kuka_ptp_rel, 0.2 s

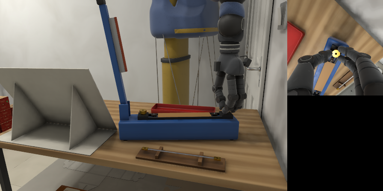R joints 20 89 -43 88 -66 0 128, 495 -855 110, 0 0 -100, 77 -64 0, 15, tips 0 -20 176, 15 18 178, -15 18 178. Torso joints 909. Base. Camera 693 -1597 356, -57 78 -27, 81 58 -4

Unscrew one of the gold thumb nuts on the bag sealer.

PTP_REL {A1 0.02, A2 -0.01, A3 0.02, A4 -0.06, A5 -0.12, A6 0.04, A7 -17.06}
GRIP(0.4)
SET_index({index_x 0.0, index_y -1.1, index_z 0.2})
